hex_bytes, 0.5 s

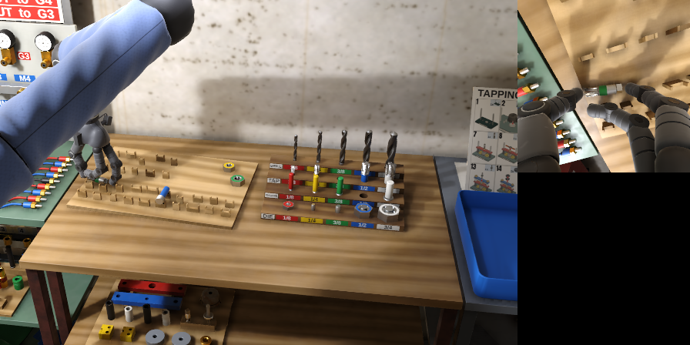R -439 933 1475, 0 100 1, 85 0 -53, 40, tips 0 -47 177, 15 45 178, -15 -15 154. Base. Camera 967, 0 53 85, 100 -1 0

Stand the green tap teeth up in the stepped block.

7FE800804800800800E3780089183680079C821800800800800800800
